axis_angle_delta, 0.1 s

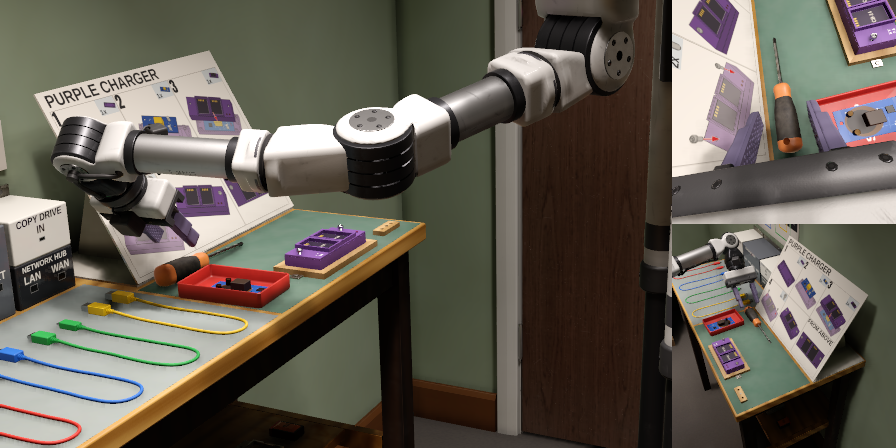R 797 99 70, -23 -67 -70, -95 31 1, 51. Camera 293 1515 518, 18 -94 -29, -98 -18 -5

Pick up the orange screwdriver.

position: 0.2 -0.2 -2.7; rotation: 0.48 0.84 -0.26 2.2; gripper: 4.8
